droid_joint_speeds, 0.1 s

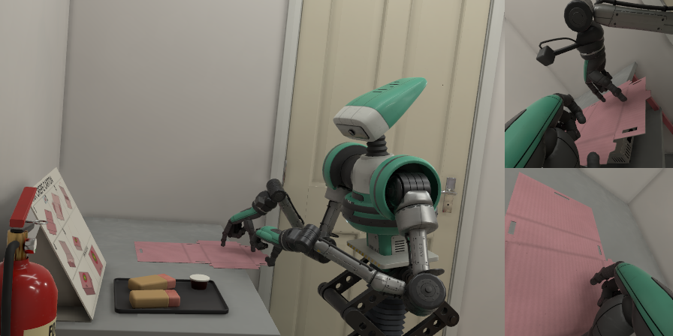R joints 21 0 -27 126 -29 -112 42, 454 -121 26, -1 -1 -100, 85 -52 0, 61, tips 15 -5 124, 15 98 125, 6 43 74, -10 40 66, -21 39 60. L joints 6 35 -13 130 76 -49 -39, 420 45 46, 26 -52 -81, -36 73 -58, 28, tips 16 -17 107, 16 -77 107, 6 -44 75, -10 -40 66, -21 -39 60. Torso joints 198. Base. Camera 870 1698 498, -23 -97 -11, -97 22 10

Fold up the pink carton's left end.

[0.02, 0.27, 0.31, 0.11, 0.76, 0.31, -0.60, 0.37, 0.000, 0.000, 0.000, 0.000, 0.000, 0.000, 0.000, 0.000, 0.000, 0.000, 0.000, 0.000, 0.000, 0.000, 0.000, 0.01, -0.01, -0.02, -0.01, -0.02, 0.00, 0.00, 0.71, 0.000, 0.000, 0.000, 0.000, 0.000, 0.000, 0.000, 0.000, 0.000, 0.000, 0.000, 0.000, 0.000, 0.000, 0.000, 0.004, 0.000, 0.000, 0.00]
